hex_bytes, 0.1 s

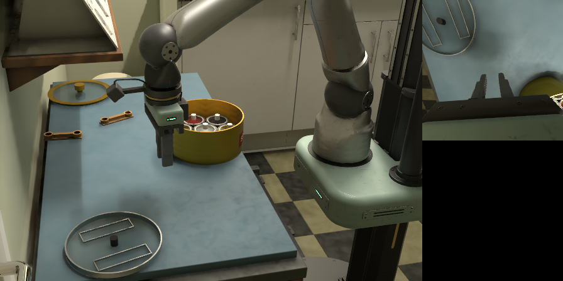R -81 517 884, 1 100 0, -34 0 94, 25. Base. Camera 1452, 1 48 88, 100 -2 0

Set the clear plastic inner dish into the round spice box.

8D173384B7F880984DC66800800800
